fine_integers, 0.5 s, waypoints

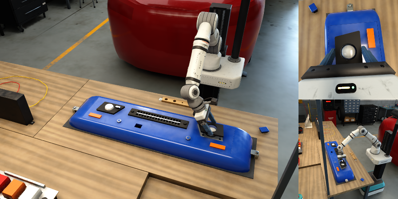R 660 133 117, -1 56 -83, 100 1 0, 79. Base. Camera 1667 212 1060, -73 -30 -62, -36 93 -2
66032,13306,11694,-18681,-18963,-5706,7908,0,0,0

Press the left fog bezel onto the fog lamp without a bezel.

66052,13320,9176,-18690,-18953,-5707,6615,-2,0,1
